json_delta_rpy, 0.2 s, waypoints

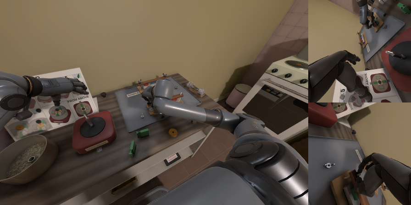R 539 -202 79, 22 -27 -94, 91 40 10, 4, tips 18 30 108, 25 58 109, 6 45 65, -13 42 58. L 600 157 196, 51 10 -86, -31 95 -8, 96, tips 17 13 122, 29 -106 123, 6 -107 125, -18 -107 121. Base. Camera 124 -34 509, 65 -29 -70, -41 -91 0

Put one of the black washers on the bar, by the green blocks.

{"right": {"position": {"x": 0.1, "y": 0.0, "z": -4.1}, "rotation": {"roll": -0.2, "pitch": 0.1, "yaw": 0.0}, "grip": 0.00, "thumb": {"thumb_x": 1.1, "thumb_y": 4.8, "thumb_z": -1.7}, "index": {"index_x": 0.0, "index_y": -4.1, "index_z": -2.0}, "middle": {"middle_x": 0.0, "middle_y": 0.1, "middle_z": 0.0}, "ring": {"ring_x": 0.1, "ring_y": 0.1, "ring_z": 0.0}}, "left": {"position": {"x": 0.2, "y": 0.2, "z": -0.1}, "thumb": {"thumb_x": -0.1, "thumb_y": -0.1, "thumb_z": 0.0}, "index": {"index_x": 0.0, "index_y": 0.1, "index_z": 0.0}, "middle": {"middle_x": 0.0, "middle_y": 0.1, "middle_z": 0.0}, "ring": {"ring_x": 0.0, "ring_y": -0.1, "ring_z": 0.0}}}
